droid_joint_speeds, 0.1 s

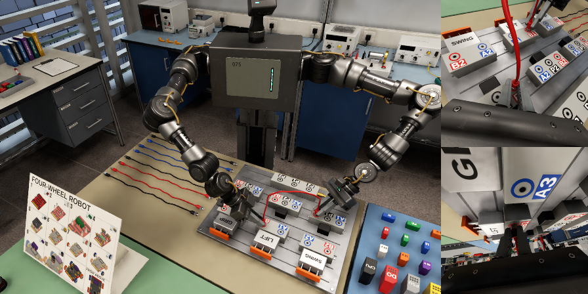R joints 87 5 -124 77 -11 14 -98, 563 104 71, 1 71 -71, -100 2 0, 12. L joints 82 69 -120 112 -13 4 -117, 478 302 70, 36 -64 -68, -88 -48 -1, 13. Torso joints 811. Base. Camera 1236 155 940, -75 -21 -62, -23 97 -4

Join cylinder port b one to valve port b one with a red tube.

[-0.01, 0.00, 0.00, -0.01, 0.01, 0.00, 0.00, 1.00, -0.01, -0.01, 0.00, -0.01, 0.01, 0.00, 0.00, 1.00, 0.004, 0.000, 0.000, 0.00]
